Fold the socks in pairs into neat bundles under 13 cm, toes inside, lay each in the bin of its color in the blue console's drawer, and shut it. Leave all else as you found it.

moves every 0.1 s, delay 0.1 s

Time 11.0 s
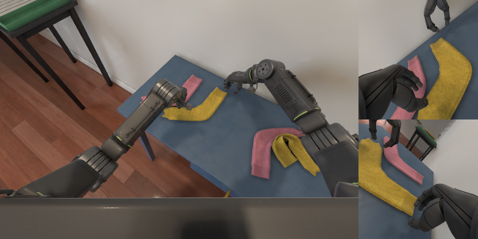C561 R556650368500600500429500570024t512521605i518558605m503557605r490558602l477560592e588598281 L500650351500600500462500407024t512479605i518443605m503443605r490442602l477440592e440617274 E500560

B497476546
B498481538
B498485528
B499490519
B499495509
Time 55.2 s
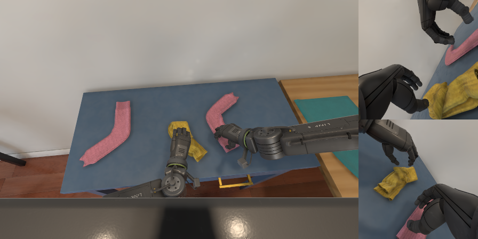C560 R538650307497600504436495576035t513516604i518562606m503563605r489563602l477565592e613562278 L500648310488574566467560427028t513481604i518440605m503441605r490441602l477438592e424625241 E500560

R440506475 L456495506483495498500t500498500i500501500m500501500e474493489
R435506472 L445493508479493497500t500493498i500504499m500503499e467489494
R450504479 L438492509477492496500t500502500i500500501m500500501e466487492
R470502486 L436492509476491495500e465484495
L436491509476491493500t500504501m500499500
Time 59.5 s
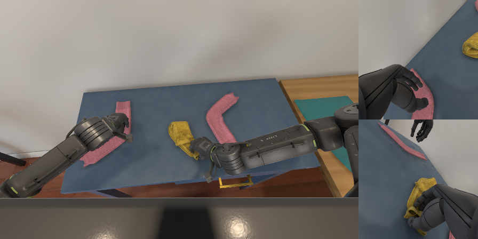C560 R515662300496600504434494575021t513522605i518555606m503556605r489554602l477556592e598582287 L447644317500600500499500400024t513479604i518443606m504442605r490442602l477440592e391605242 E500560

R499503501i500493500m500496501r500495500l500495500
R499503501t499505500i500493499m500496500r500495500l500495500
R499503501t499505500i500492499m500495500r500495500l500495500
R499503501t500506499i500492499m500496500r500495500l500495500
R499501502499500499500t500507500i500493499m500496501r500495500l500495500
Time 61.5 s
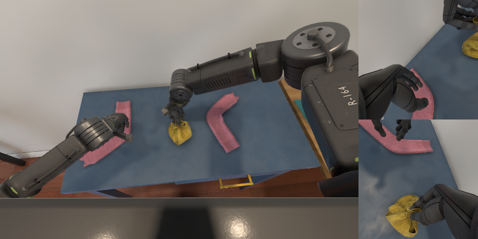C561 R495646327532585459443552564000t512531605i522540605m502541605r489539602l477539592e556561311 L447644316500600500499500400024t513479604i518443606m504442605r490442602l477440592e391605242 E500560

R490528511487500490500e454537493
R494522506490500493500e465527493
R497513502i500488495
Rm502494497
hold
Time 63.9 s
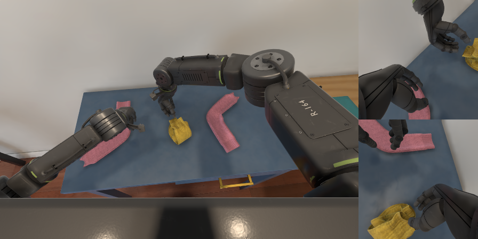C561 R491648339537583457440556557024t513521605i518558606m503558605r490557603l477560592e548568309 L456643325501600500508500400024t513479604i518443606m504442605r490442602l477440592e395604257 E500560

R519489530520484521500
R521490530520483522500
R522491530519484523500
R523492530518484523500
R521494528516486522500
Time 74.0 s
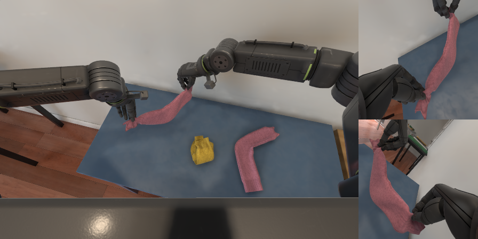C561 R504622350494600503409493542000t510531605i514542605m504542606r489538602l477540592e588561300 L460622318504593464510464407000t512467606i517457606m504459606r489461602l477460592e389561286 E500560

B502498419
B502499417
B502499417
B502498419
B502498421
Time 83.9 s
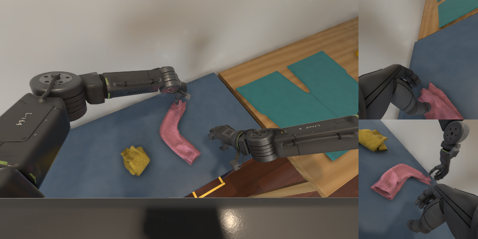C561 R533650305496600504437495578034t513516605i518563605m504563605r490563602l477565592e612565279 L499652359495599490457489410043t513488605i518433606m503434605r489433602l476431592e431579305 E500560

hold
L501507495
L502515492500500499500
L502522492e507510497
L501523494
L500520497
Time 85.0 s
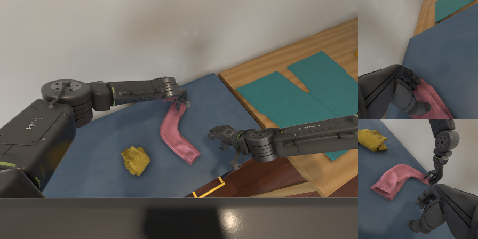C560 R533650306496600504437495578034t513516605i518563605m504563605r490563602l477565592e612565279 L500661357496599490457489410042t513488605i517434605m503434605r489433602l476431592e433584304 E500560

hold
hold
L498503497t500496500i500503500m500501501r500503500l501503500
L498503496t500495500i500505500m500504501r500505500l501505500
L497503495t500495500r500505500l500505500
L497503494t500495500i500505500m500504501r500505500l500505500
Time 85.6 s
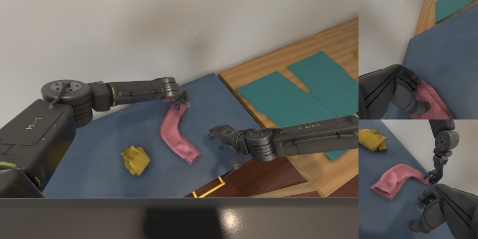C560 R533650306496600504437495578034t513516605i518563605m504563605r490563602l477565592e611565279 L500661357496599491457490410036t513485605i517437605m503437605r489436602l477435592e433584303 E500560

L497503494t500495500i500505500m500504501r500505500l500505500
L497503494t500495500i500505500m500504501r500506500l500505500
L497502494t500495500i500505500m500504501r500506500l500505500
L496502494t500495500i500505500m500504500r500506500l500505500
L496502494t500495500i500505500m500504500r500506500l500505500
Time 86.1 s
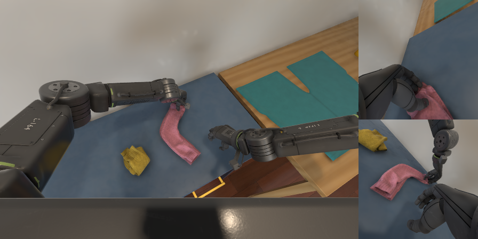C560 R533650306496600504437495578034t513516605i518563605m504563605r490563602l477565592e611565279 L499662355496599491457490410024t513479605i517443605m503444605r489444602l477442592e432584303 E500560

Lt500495500i500505500m500504501r500506500l500505500
L497502495t500494500i500505500m500504501r500506500l500505500
L497502495t500494499i500505500m500504500r500506500l500505500
L497502495t500493499i500505500m500505500r500506500l500505500
L497500494501500500500t500493499i500506500m500504500r500506499l500505500
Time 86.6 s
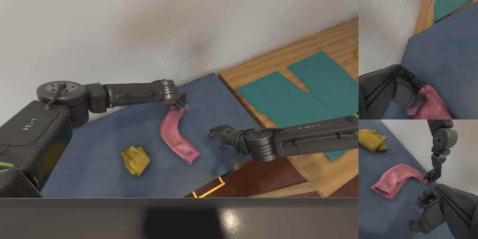C561 R533650306496600504437495578034t513516605i518563605m504563605r490563602l477565592e611565279 L498662354496599490457489410009t513472605i517451606m503451605r489454603l477451592e430584303 E500560

L497491492506500500500i500506500m500504501r500506499l500505500
L498480488512500500500t500494500i500507499m500505500r500505500l500505500
L498471482518500500500t500494500i500508498m500506500l501506500
L499467474521500500500m500507499e474500492
L499469466522500500500t501493498i500505499m500503499e476504490
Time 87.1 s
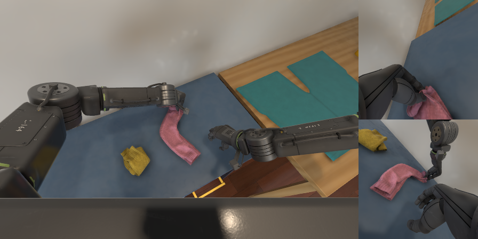C561 R533650306496600503437495578034t513516605i518563605m504563605r490563602l477565592e611565279 L498656350495600502457500410002t512471606i518456606m503456607r489461603l476459592e423584300 E500560

L499472460522500499500t501485495i499508497m501505497e479508488
L499477455522500499500t502477492i498511495m501506496e482513485
L499483451522500499500t503474490i498513494m501507496e487519483
L499490448522500499500t503474490e492523482
L499497446522500499500e495532476
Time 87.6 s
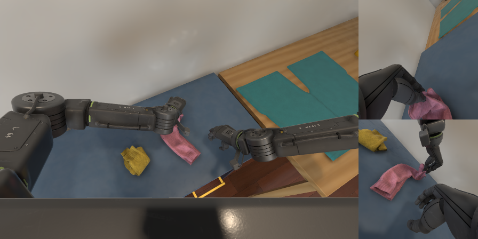C561 R533650306496600503437495578034t513516605i518563605m504563605r490563602l477565592e611565279 L498647335495595531457526414000t512470606i518459605m503457606r489461603l477460592e417589295 E500560

L499504448522500499500e497542467
L500511451522500499500e497552453
L499518456522499499500e499552447
L499524462522499500500e503548446
L498529470522499500500e507540451
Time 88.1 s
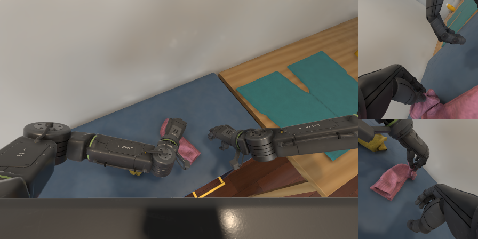C561 R533650306496600504437495578034t513516605i518563605m504563605r490563602l477565592e611565279 L498650318497582557458550425000t511470606i519460605m503458606r489461603l477460592e416607279 E500560

L499531477521500500500e510533458
L499524485516501500500e508522471
hold
L499506496
L500502498501500500500
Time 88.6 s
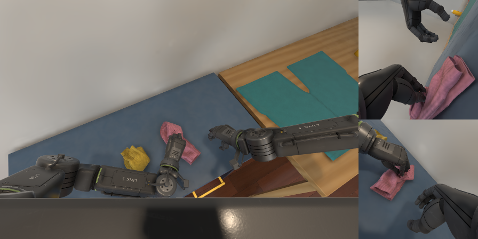C560 R533650306496600504437495578034t513516605i518563605m504563605r490563602l477565592e611565279 L497658312497568574458566438000t511470606i519460605m503458606r489461603l477460592e418615268 E500560

L500501499
hold
hold
L499498498i497510496l499499500
L499497498t503484494i498502498m500500498r500494500l498494501e498501494
L499497497t502500498i500488502m500490500r499487501l498484501e497503491
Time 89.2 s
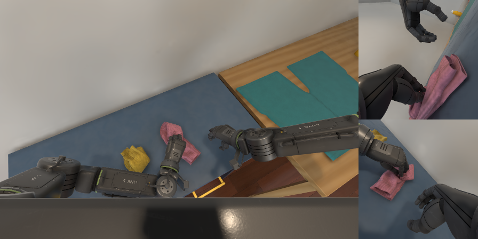C560 R533650306496600504437495578034t513516605i518563605m504563605r490563602l477565592e611565279 L497658312496567574458566438000t511470606i519459605m503457606r489461603l477460592e418615268 E500560

L499498496t502511499i500482501m500484500r500481500l500480500e497504489
L499498496t501514499i499484499m501485499r500487500e497504489
L499497495t500512500m501491500r501491499e497504489
L498490492t500505500i499497499m500497500l501497499e494504485
L496483487e490504480
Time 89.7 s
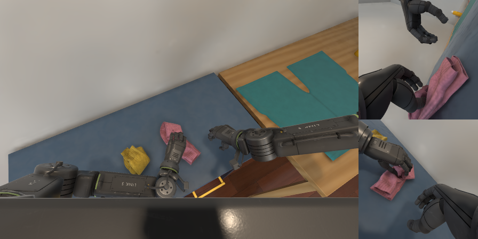C560 R533650306496600504437495578034t513516605i518563605m504563605r490563602l477565592e611565279 L497658311496567574458566438028t513481604i518440605m504440605r489442602l476439592e417617263 E500560

L489476488e482501475
L482473490r500499500e477498472
L483479495e480497478
L488487498
hold
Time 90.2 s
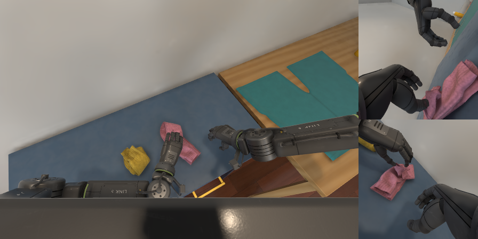C560 R533650306496600504437495578034t513516605i518563605m504563605r490563602l477565592e611565279 L493650307497568574458566438029t513481604i518440605m503440605r490440602l477438591e410617255 E500560

L498498499
hold
hold
R487500494e495512503 L487498502496498500500t500498500i500502500m500502500r500502500l500502500e491498491
R474502488e488521509 L474497506491496501500t500495499r500506500l500505500e482494482
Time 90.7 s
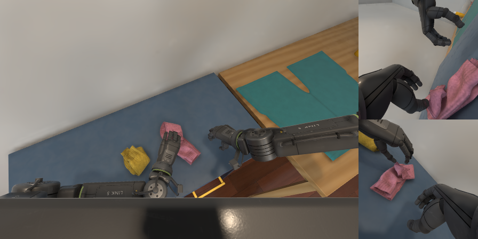C560 R533650306496600504437495578034t513516605i518563605m504563605r490563602l477565592e611565279 L492649307496567574458566438029t513481604i518440605m503440605r490440602l477438591e410617254 E500560

R458504481501499499500e475530519 L457495511485494501500t500498500i500501500r500502500l500502500e471487480
R448505477e465534526 L446493513480492500500t500495499i500502499m500502499r500504500l500504500
R447505477e460533528 L440492515478491499500t501490498i500505499m500503499r500498500l500498500
R452504479e461529524 L437492516477490498500t500501500i500500501m501500500l500498500
R467502485 L437492516477489497500m500499501
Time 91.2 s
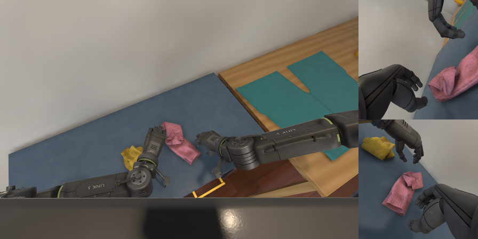C560 R517652299497600504437495577034t513516605i518563605m504563605r490563602l477565592e599577288 L475647312490582556464550421016t513473603i518445604m503444605r490443602l477442592e396608250 E500560

L436492516476488495500
L437492516476487494500i500499500
L436492516477486493500
L436492516477485492500
L436493516478484490500
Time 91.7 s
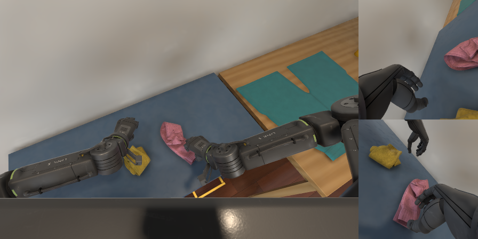C560 R511652296497600504437495577034t513516605i518563605m504563605r490563602l477565592e596580290 L450646317490596526481524405024t513479604i518442606m503442606r489442602l477440591e381591251 E500560

L442493515480485490500
L451493512483487491500
L467494508489491493500
L482496504494495496500
hold
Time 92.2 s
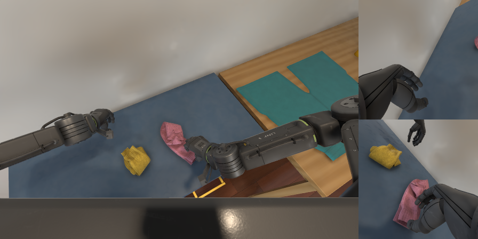C560 R511652296497600504437495577034t513516605i518563605m504563605r490563602l477565592e596580290 L431644322499600503498502400024t513479604i518442606m503442606r489442602l477440591e375579250 E500560

hold
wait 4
R501500499 L501500499
R502500499 L502500499
hold
hold
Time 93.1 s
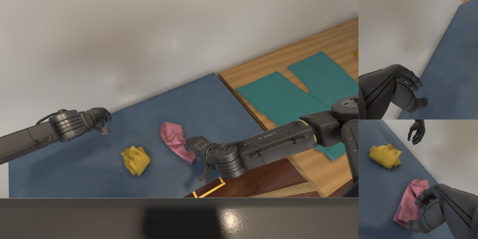C560 R511652296497600504437495577034t513516605i518563605m504563605r490563602l477565592e596580290 L430644322500600500500500400024t513479604i518442606m503442606r489442602l477440591e375578250 E500560

hold
R498508501
R495516502
R495522502
R497523501
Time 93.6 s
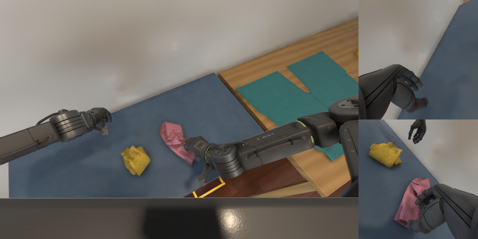C560 R510656297497600504437495577034t513516605i518563605m504563605r490563602l477565592e594582290 L430644322500600500500500400024t513479604i518442606m503442606r489442602l477440591e375578250 E500560

R499520500
R500516499
R501511499
Re498502501
hold
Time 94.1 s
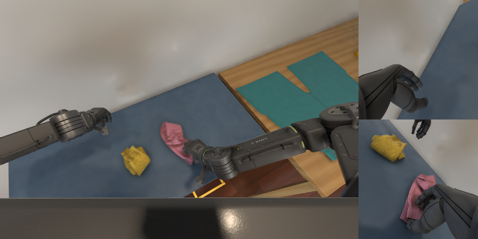C560 R510662297497600504436495577034t512516605i518563605m504563605r490563602l477565592e593586289 L430644322500600500500500400024t513479604i518442606m503442606r489442602l477440591e375578250 E500560

hold
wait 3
Rr500499500l500501500
R500502500t500505500i500496500m500496500r500495500l500496500
R499502501
R498502502t500505500i500495500m500496500r500495500
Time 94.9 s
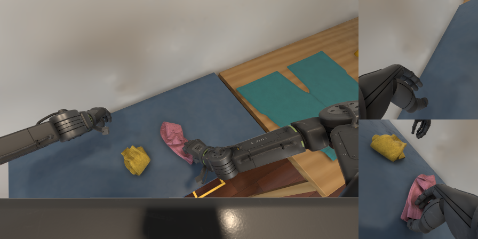C560 R509662298497600505437495577031t512518605i518561605m504561605r490560602l477563592e593585289 L430643322500600500500500400024t513479604i518442606m503442606r490442602l477440591e375578250 E500560

Rt500504500i500495500m500496500r500495500l500496500
R499502501t500504500m500496500r500495500l500495500
R499502501t500504500i500495500m500496501r500495500l500495500
R499502502t500504500i500495500m500496501r500495500l500495500
R499502502t500505500i500495500m500496500r500495500l500494500
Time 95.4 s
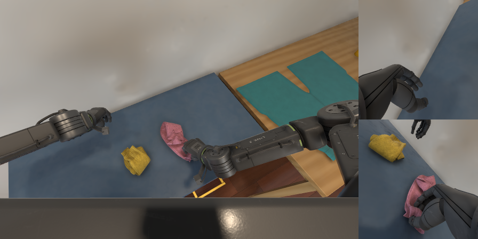C560 R508662299497600505437494577018t512525605i517555605m504555605r489552602l477555592e592585290 L430643322500600500500500400024t513479604i518442606m503442606r489442602l477440591e375578250 E500560

R499503502t500505500i500495500m500495500r500495500l500494500
R499503501t500505500i500495500m500495500r500495500l500494500
R499503501t500505500i500495500m500496500r500494500l500494500
R499501502t500506500i500494500m500495500r500494500l500494500
R497492504496500497500t500506500i500494500r500494500l500494500
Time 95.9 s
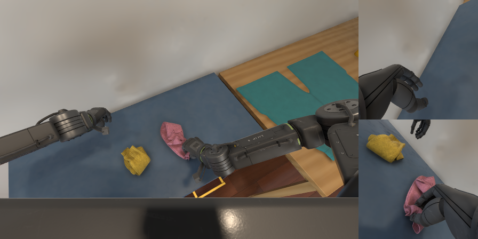C560 R508662300497600505436494577006t512530605i517549606m504548605r489545603l476546592e591585291 L430643322500600500500500400024t513479604i518442606m503442606r489442602l477440591e375578250 E500560

R495481506492500493500t500508499i500493499m500495500r500494499l501494500e487476521
R491471511489500491500t500509499i500493499m500495500
R486465516487500489500i500493498m500494500
R481465521487500489500t501505499i500492498m500494500
R478467526487500488500t500506498i500496499m500495499r500499500
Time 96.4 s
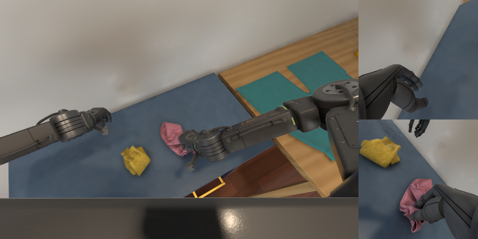C561 R505654303506600493437509577001t512531607i518545606m503544607r489539602l477540592e586578297 L430644322500600500500500400024t513479604i518442606m503442606r490442602l477440591e375578250 E500560

R474472530487500489500t501518495i499493497m500496497
R472477533486500489500t502525492i498490496m500495496e453465524
R470483535486500489500t503530489i498487495m501494496
R469489535487500489500
R470497534487500489500
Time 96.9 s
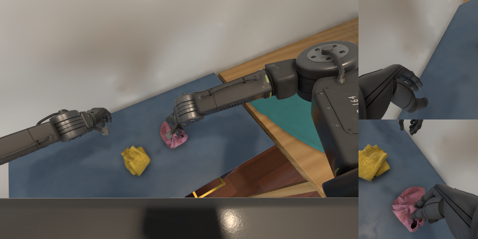C561 R494644317523594474441535573000t512533606i516546606m503544606r489538602l477540592e567562309 L430644322500600500500500400024t513479604i518442606m503442606r490442602l477440591e375578250 E500560

R471504532487500490500
R475512528487500490500
R479518523487500490500
R484524518487500490500
R489527512488500490500
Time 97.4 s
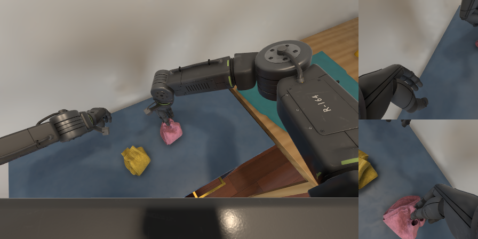C561 R485649327536583458447555564000t512533606i516545606m503544606r489538602l477540592e547567309 L430644322500600500500500400024t513479604i518442606m503442606r489442602l477440591e375578250 E500560

R494522506492500493500
hold
hold
hold
R501500499500500500500
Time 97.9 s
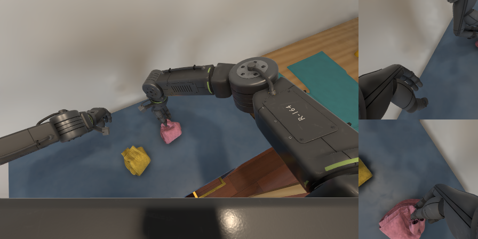C561 R483654329541577452451563560000t512533606i516545606m503544606r489538602l477540592e539573307 L430644322500600500500500400024t513479604i518442606m503442606r489442602l477440591e375578250 E500560

hold
hold
hold
R501498500t503527490e500504499
R500497501t502517494i502493497m500499498r500506501l498506501e500506498
R500497501t501499498i502506500m500509499r499512501l498513501e500507498
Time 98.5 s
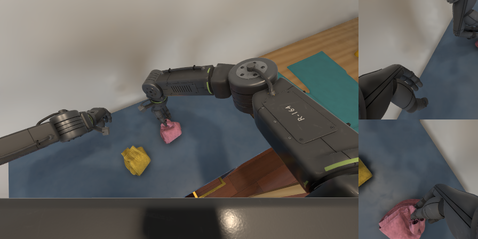C561 R483654329541577452451563560000t512533606i516546606m503544606r489539602l477541592e539573307 L430644322500600500500500400024t513479604i518442606m503442606r490442602l477440591e375578250 E500560

R499497501t501486499i501515500m500512499r500520500l499520500e500507497
R499497501t500484498i500516499m500515499r500514500e498507498
R498496502t500485498i500515498r501509499l501508499e498506497
R496491504501500501500t500493499i500506498m500506500r501506500l501505499e499504498
R494484506504500503500t500498500i500501499e503502500
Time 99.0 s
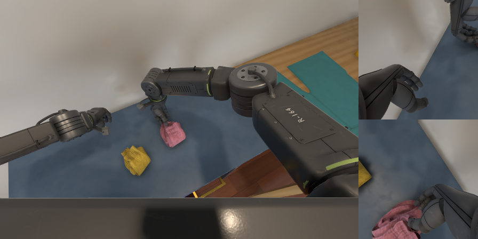C561 R482653330541577452451563560031t513518604i517562606m503560605r489558602l476560592e539575306 L430643322500600500500500400024t513479604i518442606m503442606r489442602l477440591e375578250 E500560

R496482502511501509500i500498500r500503500e524497504
R500482495519501515500e546498504
R504486487525501521500e560500502
R507488482528501524500
R507491478529501525500
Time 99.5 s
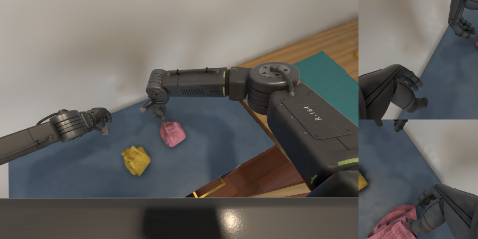C561 R481648330525593472442537573032t513517604i517561605m503562605r490562602l477563592e555575307 L430644322500600500500500400024t513479604i518442606m503442606r490442602l477440591e375578250 E500560

R507493477529501526500
R507494476528500526500
R507494477528500525500
R507495478526500523500
R506496481522500519500
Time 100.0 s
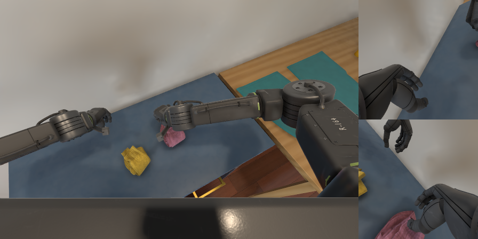C561 R482646324495600507438492578032t513517604i517561605m503562605r490562602l477563592e571582302 L430644322500600500500500400024t513479604i518442606m503442606r489442602l477440591e375578250 E500560

R505498487515500513500
hold
R502501497504500503500
hold
hold
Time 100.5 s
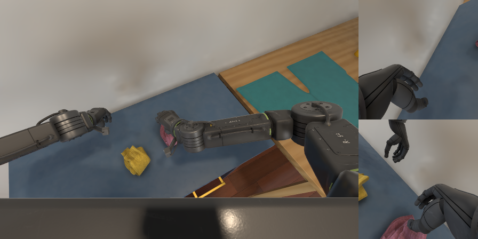C561 R483645321481595523441470575032t513517604i517561605m503562605r490562602l477563592e579591294 L430644322500600500500500400024t513479604i518442606m503442606r489442602l477440591e375578250 E500560

hold
hold
hold
hold
R500499499
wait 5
B494497497
B485491493
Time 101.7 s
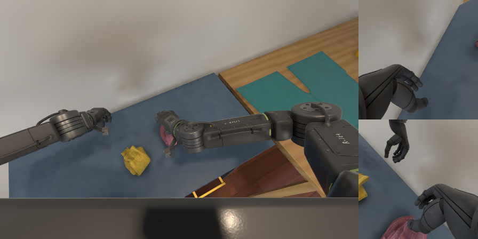C561 R483645320481596523441470575032t513517604i517561605m503562605r490562602l477563592e579591293 L430644322500600500500500400024t513479604i518442606m503442606r489442602l477440591e376578249 E500560

B473485488
B463480483
B454475479
B448472477
B444470475
